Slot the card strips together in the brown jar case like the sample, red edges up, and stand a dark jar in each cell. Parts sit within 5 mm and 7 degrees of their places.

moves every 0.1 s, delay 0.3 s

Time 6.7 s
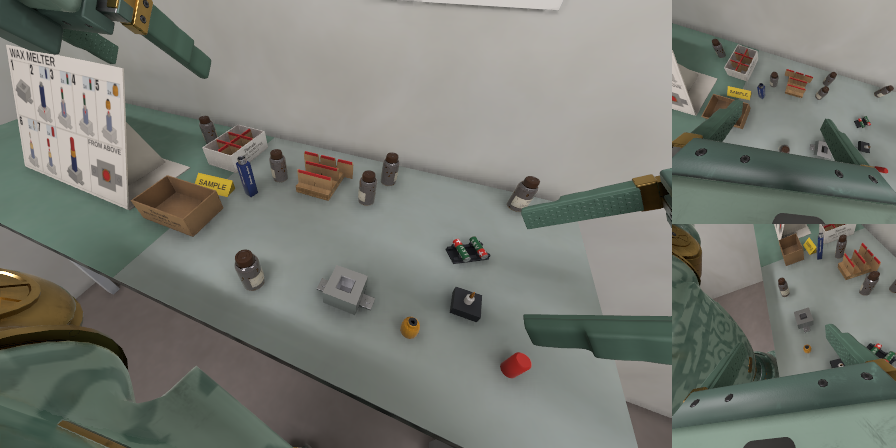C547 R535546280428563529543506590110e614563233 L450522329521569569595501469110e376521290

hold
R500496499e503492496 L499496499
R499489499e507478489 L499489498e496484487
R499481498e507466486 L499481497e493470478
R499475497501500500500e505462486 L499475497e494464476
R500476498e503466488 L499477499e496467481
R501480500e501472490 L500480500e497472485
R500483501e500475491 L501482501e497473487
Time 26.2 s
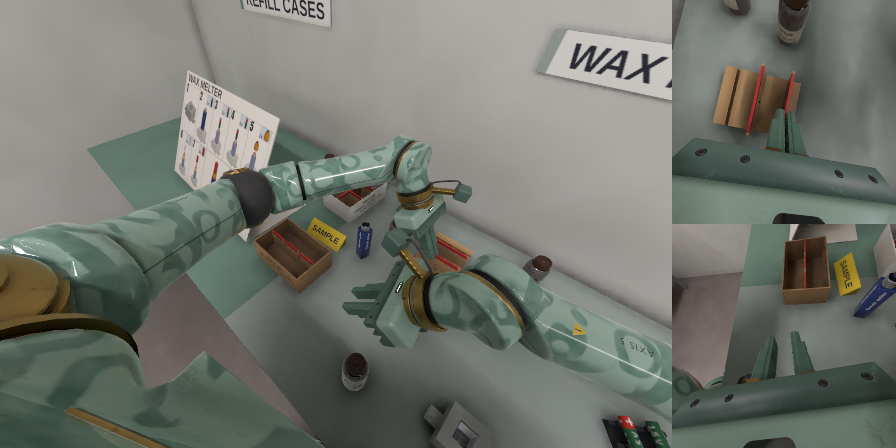C547 R503603301439571535551501586020e600573248 L549616337537587467433500425002e461571329

hold
L499499500
hold
hold
hold
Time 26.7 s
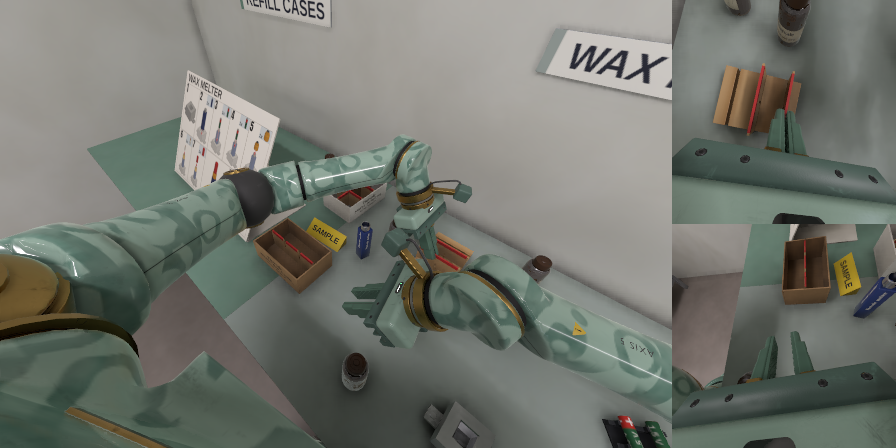C547 R503603301439571535551501586020e600573247 L549616337537587467433500425002e461571329

L499490499
L499479500500498500500e497496502
L496470501500492500500e490494504
L491465502500486500500e483492506
L486463502500483500500
L480465502500482501500
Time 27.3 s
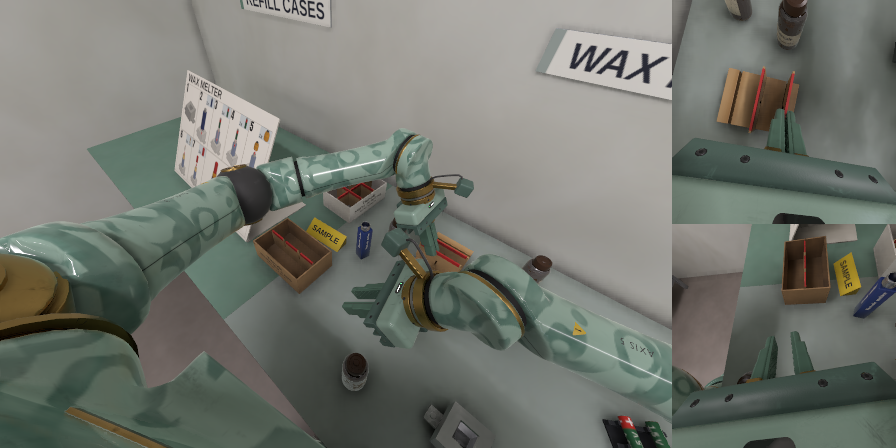C547 R503603301439571535551501586020e600573247 L549610337538587468435500424002e459569330

L475469502500482501500
L470473502500483501500
L466478502500483501500
L464482502500482501500
L461487503500482501500
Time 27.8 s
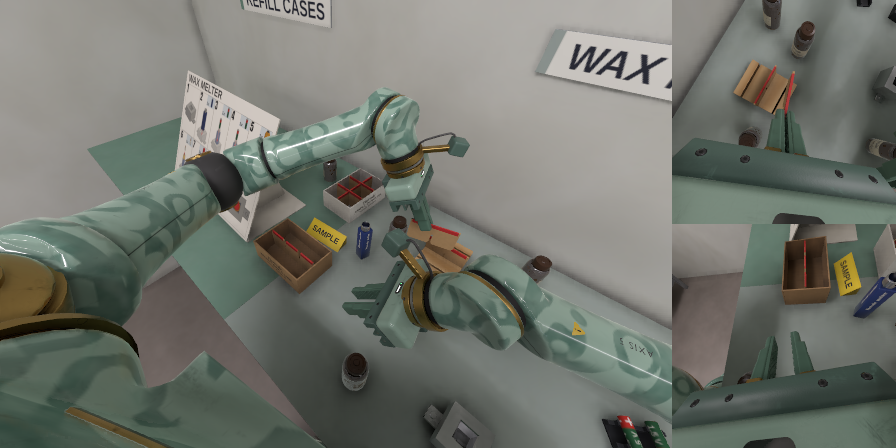C547 R503603302439571535551501586020e600573247 L538592338545587483464500407002e443565333

L460491502499482501500
L459494502499482501500
L459497503500482502500e463499489
L459500503499482502500
L458503502499482501500
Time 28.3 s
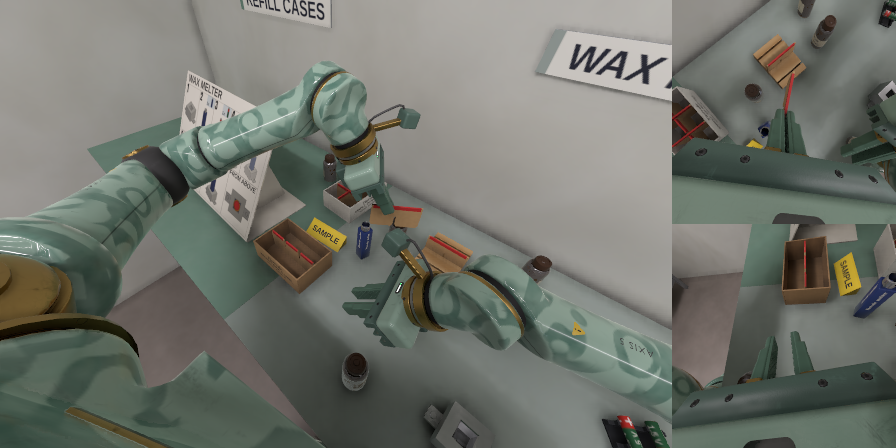C547 R503603302439571535551501586020e600573247 L517584339547588499498500400002e422562330

L458506502500483501500
L458508502500483502500
L459511502499482501500
L460515502499482501500
L461518502499482501500
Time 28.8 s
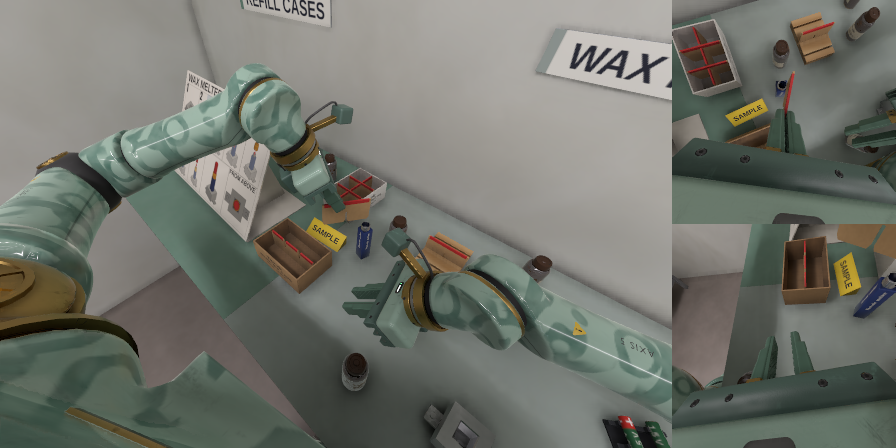C547 R503603301439571535551501586020e600573247 L494585341543589515531500405002e401559320

L463520501499482501500
L467522501499483501500
L472522501499485501500
L479518500500488501500
L486513500500492501500
